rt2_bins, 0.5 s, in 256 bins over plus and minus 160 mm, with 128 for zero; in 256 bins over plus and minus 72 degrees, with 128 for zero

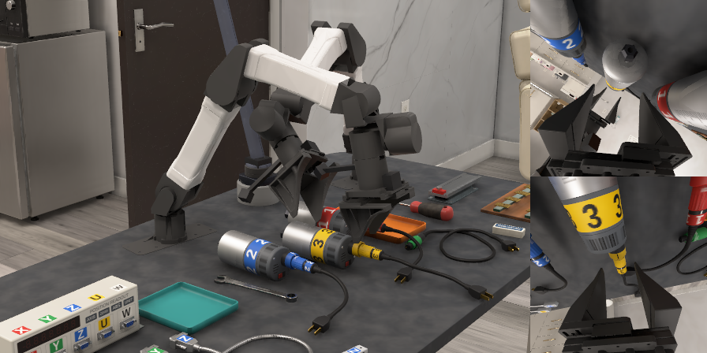R 442 -139 77, 21 7 -98, -12 99 5, 50. L 298 -149 78, 80 -16 -58, -9 92 -38, 75. Camera 1443 -1304 661, -70 65 -30, 68 74 -1

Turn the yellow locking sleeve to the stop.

0 129 130 169 128 125 128 84 117 159 170 125 127 128 0
